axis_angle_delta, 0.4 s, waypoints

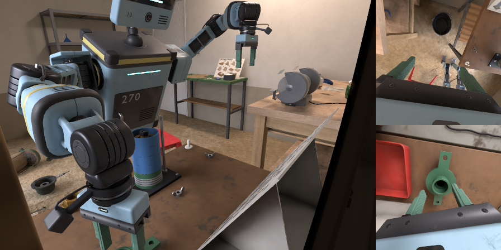R 643 -433 79, 1 -1 -100, -93 -37 -1, 64. L 455 335 349, 0 0 -100, 0 -100 0, 110. Base. Camera 935 -555 422, -65 68 -34, 73 68 -2

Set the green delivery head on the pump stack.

right position: -0.7 -0.2 -1.7; rotation: -0.02 -0.02 -1.00 1.0
left position: 0.0 0.0 0.0
base: 0.0 0.0 0.0
